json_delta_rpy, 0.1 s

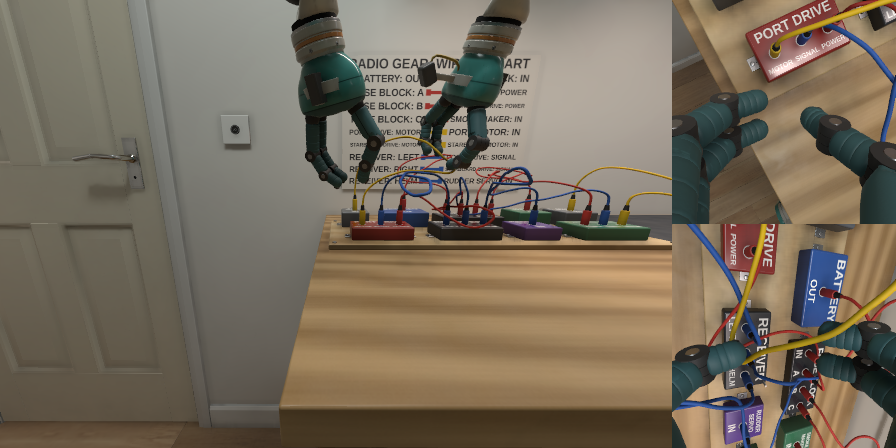R 592 -179 148, 40 14 -91, 89 15 42, 45, tips 0 -33 132, 12 29 132, -12 29 132. L 538 -21 124, 28 -26 -93, -48 -87 10, 22, tips 0 20 145, 12 -19 146, -12 -19 146. Base. Head 0 13. Camera 191 0 125, 98 0 -22, 0 -100 0

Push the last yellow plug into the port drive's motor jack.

{"right": {"grip": 0.40}}
